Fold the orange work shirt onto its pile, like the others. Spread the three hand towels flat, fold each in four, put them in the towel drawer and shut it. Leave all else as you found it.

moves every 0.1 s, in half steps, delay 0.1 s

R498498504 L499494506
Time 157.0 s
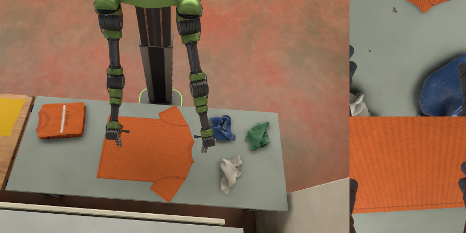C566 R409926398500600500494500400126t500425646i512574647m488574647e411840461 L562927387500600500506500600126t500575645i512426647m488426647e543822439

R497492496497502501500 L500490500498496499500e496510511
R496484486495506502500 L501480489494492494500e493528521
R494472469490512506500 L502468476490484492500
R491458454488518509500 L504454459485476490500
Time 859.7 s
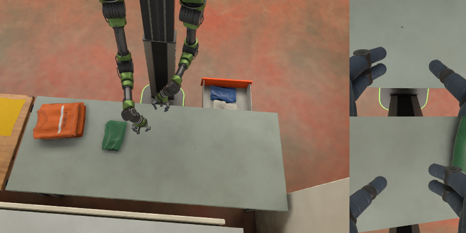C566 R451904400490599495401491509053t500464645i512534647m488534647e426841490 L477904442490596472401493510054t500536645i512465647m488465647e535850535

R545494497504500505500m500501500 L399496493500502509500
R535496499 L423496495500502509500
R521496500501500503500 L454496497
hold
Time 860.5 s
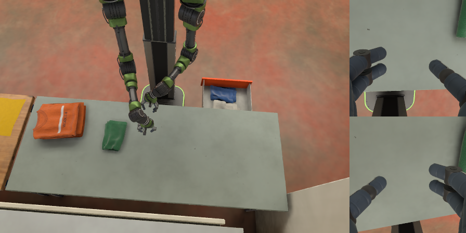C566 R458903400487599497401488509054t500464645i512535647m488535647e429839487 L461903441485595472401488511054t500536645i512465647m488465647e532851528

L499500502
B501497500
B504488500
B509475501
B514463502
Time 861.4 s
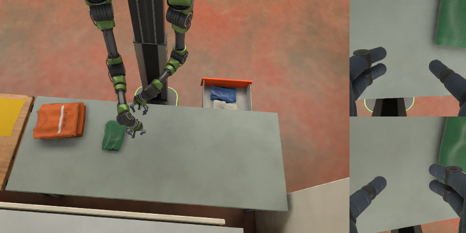C566 R433904392488599497401488508054t500464645i512535647m488535647e401839479 L436903434485595472401488511054t500536645i512465647m488465647e504851520

B520446502
R506498506500500500500 B518452501
B515460501
R505498503 B510471501
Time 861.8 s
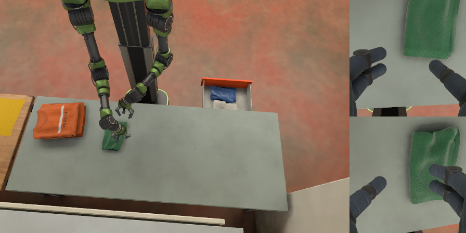C566 R410904386488599497401488508054t500464645i512535647m488535647e379839473 L413903427486595472401488510054t500536645i512465647m488465647e482851514

B506483501
hold
hold
hold
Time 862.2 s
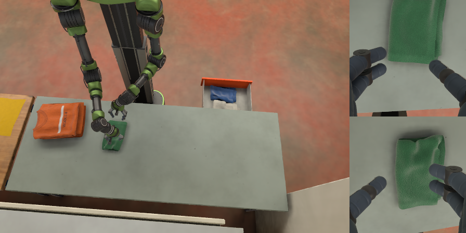C566 R404904384488599497401488507054t500464645i512535647m488535647e375839471 L406903425486595472401488510054t500536645i512465647m488465647e478851514

hold
hold
hold
hold
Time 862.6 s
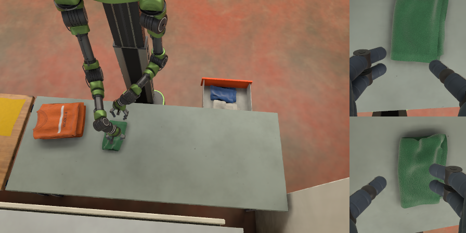C566 R405903384488599497401488507054t500464645i512535647m488535647e375839471 L408903425485595472401488510054t500536645i512465647m488465647e478851513

hold
hold
hold
hold
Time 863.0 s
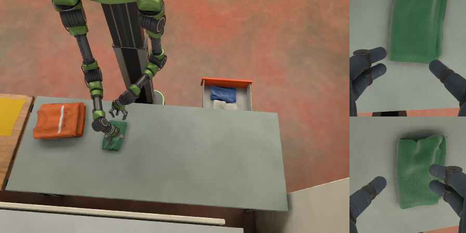C566 R404903384488599497401488507054t500464645i512535647m488535647e375839471 L407903425486595472401488510054t500536645i512465647m488465647e478851513

hold
R499502502 L499502502
R499512502e501512498 L499512502e499514497
R499528502e501530498 L499530502e499532497
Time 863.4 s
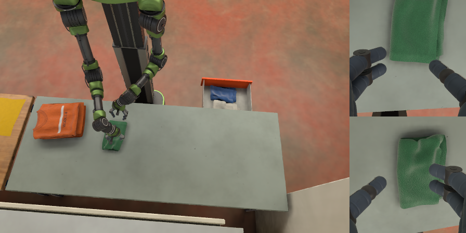C566 R405904384488599497401488507054t500464645i512535647m488535647e375839471 L407904425486595472401488510054t500536645i512465647m488465647e478851513

R499546502e499544497 L501548503e499546497
R499558502e500548496 L499558502e499550497
R501558503e499548497 L499558502e499550497
R501552503e501548498 L499552502e499550497
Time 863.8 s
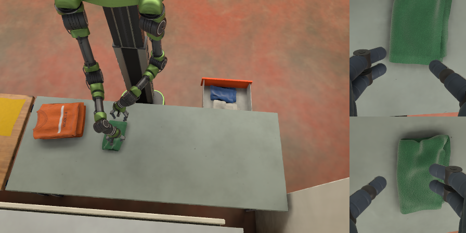C566 R405912384488599497401488507054t500464645i512535647m488535647e375848471 L407912425486595472401488510054t500536645i512465647m488465647e478859513

R499548502e501548498 L501550503e498550499
R499546502e501548498 L501546503e498550499
R499538502e501550498 L501538503e498550499
Re500534500 Le499536497
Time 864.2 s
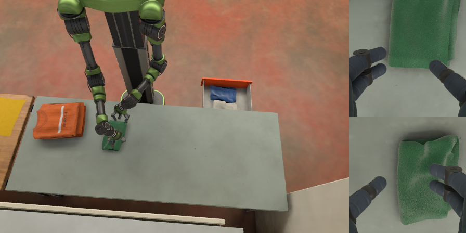C566 R405922384488599497401488507054t500464645i512535647m488535647e375857471 L407921425486595472401488510054t500536645i512465647m488465647e478868513

hold
hold
hold
hold
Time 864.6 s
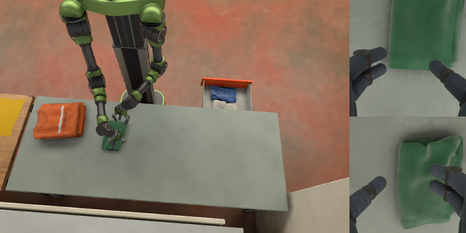C566 R405923384488599497401488507054t500464645i512535647m488535647e375859471 L407923425486595472401488510054t500536645i512465647m488465647e478871513

R498510504 L500510500
R498520504 L500522500
R495536504 L501536498
R494546503t500501500i500499500m500499500 L503546499t500499500i500501500m500501500
R493552505i500499500 L504552497
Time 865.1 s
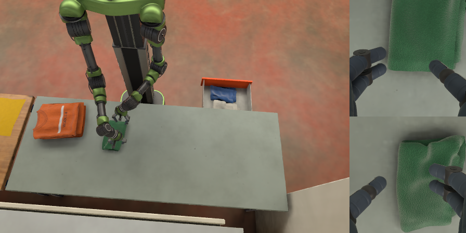C566 R404928384488599497401488507054t500464645i512535647m488535647e375859471 L407927425486595472401488510054t500536645i512465647m488465647e477871513

R493554505 L504556497
R493554505 L504556497
R493552505500502500500 L504554497500502500500
R493544505 L504546497
